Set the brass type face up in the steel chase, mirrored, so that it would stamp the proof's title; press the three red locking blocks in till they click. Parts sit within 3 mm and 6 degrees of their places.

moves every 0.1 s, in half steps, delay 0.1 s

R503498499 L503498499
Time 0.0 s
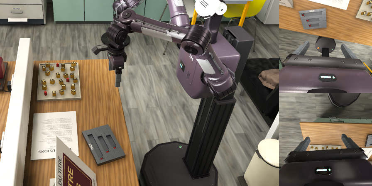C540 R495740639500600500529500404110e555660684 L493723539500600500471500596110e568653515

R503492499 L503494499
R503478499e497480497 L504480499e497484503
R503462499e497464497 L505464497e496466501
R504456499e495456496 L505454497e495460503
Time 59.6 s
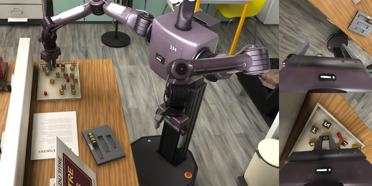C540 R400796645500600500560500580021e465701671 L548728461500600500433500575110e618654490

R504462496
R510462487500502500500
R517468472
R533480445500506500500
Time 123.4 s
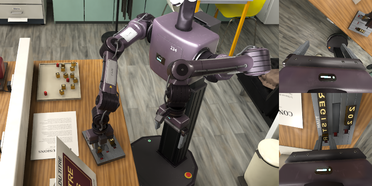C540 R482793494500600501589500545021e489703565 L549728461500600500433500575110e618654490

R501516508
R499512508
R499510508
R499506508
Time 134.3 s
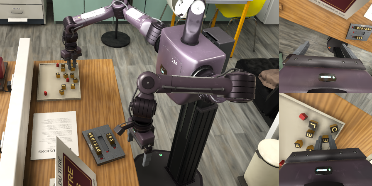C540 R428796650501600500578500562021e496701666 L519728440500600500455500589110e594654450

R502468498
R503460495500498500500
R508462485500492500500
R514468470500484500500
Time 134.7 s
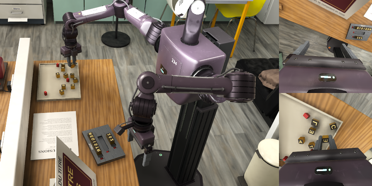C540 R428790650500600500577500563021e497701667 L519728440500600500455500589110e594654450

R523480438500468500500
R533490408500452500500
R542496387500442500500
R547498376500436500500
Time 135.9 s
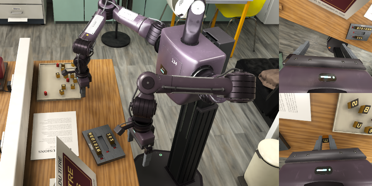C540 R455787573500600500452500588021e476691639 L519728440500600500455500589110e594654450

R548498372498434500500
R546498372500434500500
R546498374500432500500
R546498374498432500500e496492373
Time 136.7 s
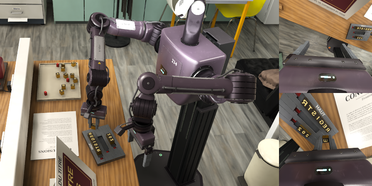C540 R476787516500600500400500502021e474688584 L520728440500600500455500589110e594654450

R544498383500438500500
R539498393498442500500
R531498421498456500500
R521496450498472500500
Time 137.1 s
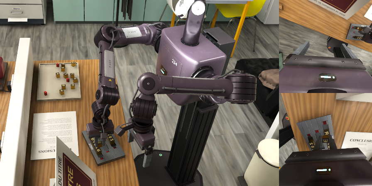C540 R484787492500600501408500461021e486688562 L520728440500600500455500589110e594654450

R509498480498486500500
R502500498
R500504502
R500506502
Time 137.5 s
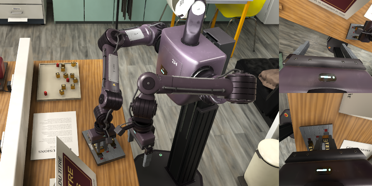C540 R485787489500600500410500455021e488689559 L520728440500600500455500589110e594654450

R502508502
R503506504
R501504504
R501502504
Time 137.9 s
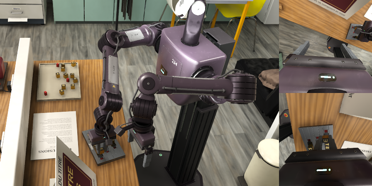C540 R485789489500600500410500455021e488690559 L520728440500600500455500589110e594654450

R501502504
hold
hold
hold
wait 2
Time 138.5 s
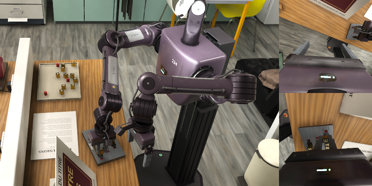C540 R485790489500600500410500456021e488690559 L520728440500600500455500589110e594654450

R499498506
R499498508
hold
hold
R500500500
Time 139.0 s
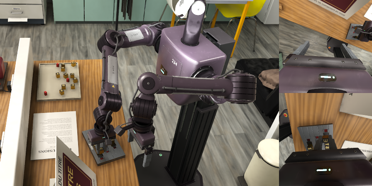C540 R485790490500600500410500456021e487690559 L520728440500600500455500589110e594654450

R500502498
R500506500
R499508504
R499508506
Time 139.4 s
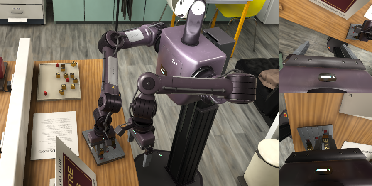C540 R485791489500600500410500456021e488691558 L520728440500600500455500589110e594654450

R499510506
R501512506
R501512506
R501512504
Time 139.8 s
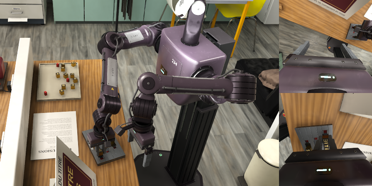C540 R484794490500600500410500456021e487693559 L520728440500600500455500589110e594654450

R501510504
R501510504
R501510504
R501506504
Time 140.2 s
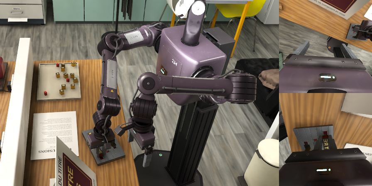C540 R484797490500600500410500455021e488695558 L520728440500600500455500589110e594654450

hold
hold
R501500504500500500512
hold
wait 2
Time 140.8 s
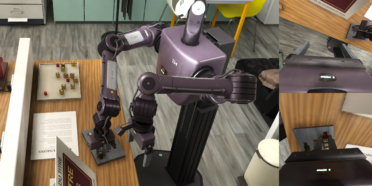C540 R484797490500600500410500455021e488695558 L520728440500600500455500589110e594654450

hold
hold
R500492502
R500486502
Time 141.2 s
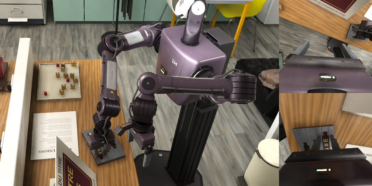C540 R484797490500600500410500455033e488695558 L520728440500600500455500589110e594654450

R501476506
R499468508500502500500
R491466522500506500500
R480468543500514500500
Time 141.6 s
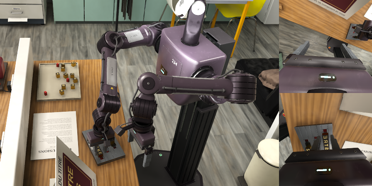C540 R483791492500600500410500457033e486691561 L520728440500600500455500589110e594654450

R466478572500522500500
R453488596500528500500
R445496611500534500500
R440498618500536500500e460490601
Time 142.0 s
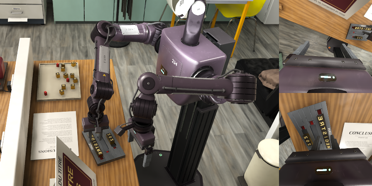C540 R473788511500600500403500477033e475687579 L520728440500600500455500589110e594654450

R440498618500536500500
R442498616500536500500
R442500618500536498500
R442500616500536500500
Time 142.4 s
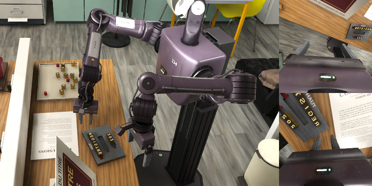C540 R461788533500600500400500501033e471686598 L520728440500600500455500589110e594654450

R440500618502536500500
R440500618502538500500e508498586
R442498618500538500500
R442498618500536500500
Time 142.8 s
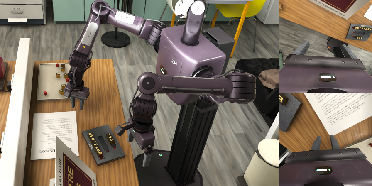C540 R446788562500600500406500533033e472687625 L520728440500600500455500589110e594654450

R440498616500536500500
R440500616500536500500
R440500616502536500500
R440498616502536502500
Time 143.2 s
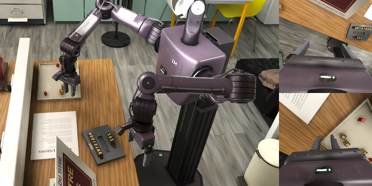C540 R434788585501600499416501555033e476689638 L520728440500600500455500589110e594654450

R442498614500536502500
R442498616500536500500
R444498613502536500500
R445500609502534502500
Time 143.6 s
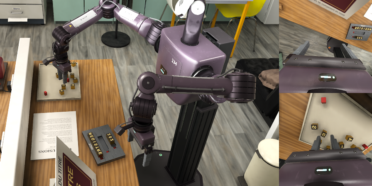C540 R421788610501600500435501576033e480692647 L520728440500600500455500589110e594654450

R453504596500530502500
R464506574500524502500
R476506546502514502500
R489506520502506500500
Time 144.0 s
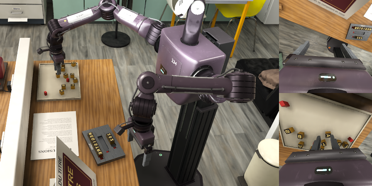C540 R411789630500600500452500588033e480695648 L519728440500600500455500589110e594654450

R499506506500502500500
R502504500
hold
R504498499
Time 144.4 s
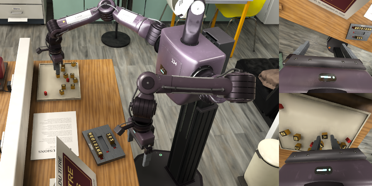C540 R410791631500600500453500589033e479696646 L519728440500600500455500589110e594654450

hold
hold
R502498500
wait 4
R506498497
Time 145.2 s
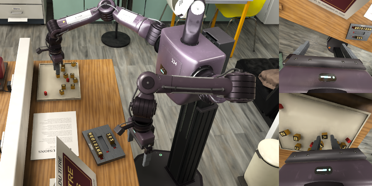C540 R410791631500600500453500588033e479696646 L519728440500600500455500589110e594654450

R505498495
R504496497
hold
hold
R504506499500502500500
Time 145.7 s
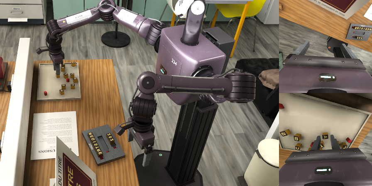C540 R410791631500600500453500588033e479696646 L519728440500600500455500589110e594654450

R504516497
R504520497
R502520498
R502514500
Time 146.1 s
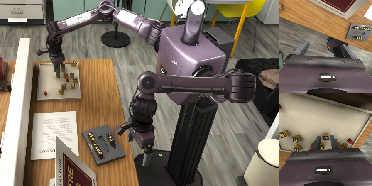C540 R410794630500600500454500589033e478697646 L519728440500600500455500589110e594654450

R504510499e496516499
hold
R504500501
hold
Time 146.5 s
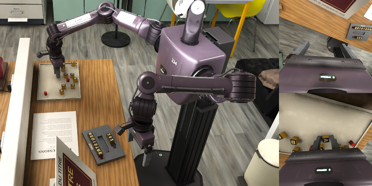C540 R410797630500600500454500589033e478699646 L519728440500600500455500589110e594654450

hold
R502498500500502500467
hold
hold
hold
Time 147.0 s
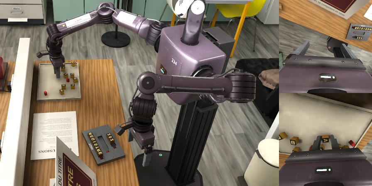C540 R410797630500600500455500589022e478700645 L519728440500600500455500589110e594654450

hold
hold
R504496499
R504488499
R502478500
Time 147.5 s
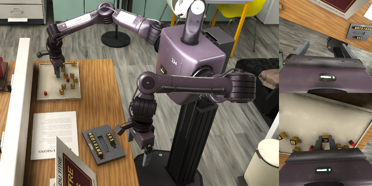C540 R410797630501600500455500589021e478699646 L519728440500600500455500589110e594654450

R502468500
R506462497500498500500
R512462486500494500500
R520468473500490500500
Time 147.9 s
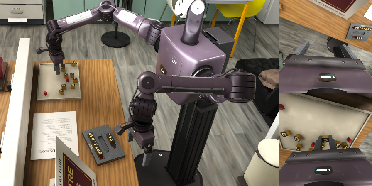C540 R411789629500600500453500588021e480696648 L519728440500600500455500589110e594654450

R535480446500480500500
R551490422500470500500
R565496402500462500500
R571498393500458500500e494490489
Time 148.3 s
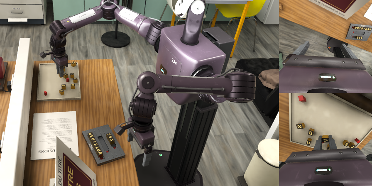C540 R421787613500600500435500576021e481695650 L519728440500600500455500589110e594654450

R573498390500456500500e486488476
R573496388500456500500e481490468
R573498388500456498500e476492457
R573500390500456498500e472492445
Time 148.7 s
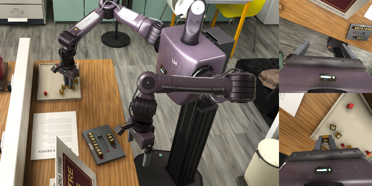C540 R437787589500600501414500550021e478693644 L520728440500600500455500589110e594654450

R573498388498458500500e473488441
R573498388498458500500
R571498389500456500500
R571498391500456500500
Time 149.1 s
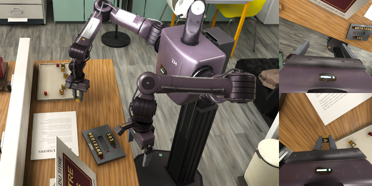C540 R452787564500600500402500519021e472690629 L520728440500600500455500589110e594654450

R573498390500456498500
R573498390498456498500
R571498391498458500500e495494394
R569498393500458500500e504492386
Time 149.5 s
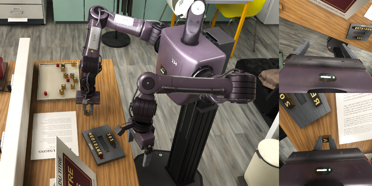C540 R468787539500600500401500486021e469689608 L520728440500600500455500589110e594654450

R568496397500458500500e512494389
R561498406498462500500
R546498431498472500500
R530498459500482500500
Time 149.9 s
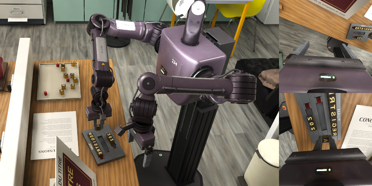C540 R481787519500600501409500459021e473689587 L520728440500600500455500589110e594654450

R514498482
R503500495498498500500
R500504502
R503506504
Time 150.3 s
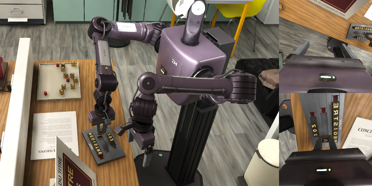C540 R482787516500600500410500455021e473689584 L520728440500600500455500589110e594654450

R502508502
R500508502
R500506502
hold
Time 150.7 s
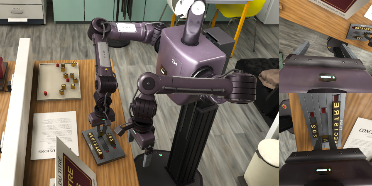C540 R482789516500600500410500456021e473690583 L520728440500600500455500589110e594654450

R501500504
hold
hold
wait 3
R499500506
